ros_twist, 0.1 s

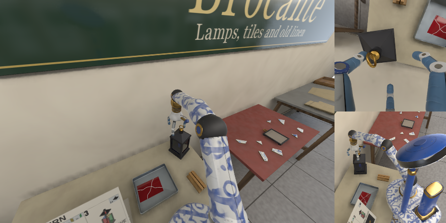R 603 198 273, 0 0 -100, -36 93 0, 110, tips 0 -63 146, 55 31 146, -55 31 146. Base. Camera 27 165 826, 80 13 -58, 16 -99 0

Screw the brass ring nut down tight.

twist: {linear: {x: 0.024, y: -0.038, z: -0.001}, angular: {x: 0.00, y: 0.00, z: 0.00}}
gripper: {position: 0.111}
thumb: {thumb_x: 0.000, thumb_y: 0.000, thumb_z: 0.000}
index: {index_x: 0.000, index_y: 0.000, index_z: 0.000}
middle: {middle_x: 0.000, middle_y: 0.000, middle_z: 0.000}
cmd_vel: {linear: {x: 0.000, y: 0.000}, angular: {z: 0.00}}
